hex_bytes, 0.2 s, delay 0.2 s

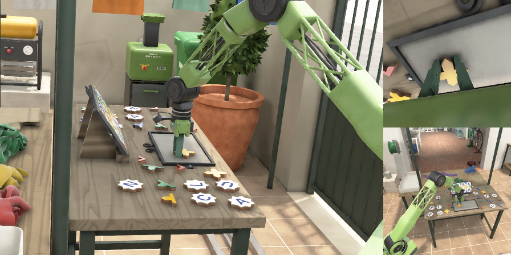R 15 695 1931, 0 100 0, -21 0 98, 30. Base. Camera 699, 3 29 96, 100 -9 0

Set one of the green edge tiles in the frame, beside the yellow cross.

85E71778A7F77FE773B51800800800
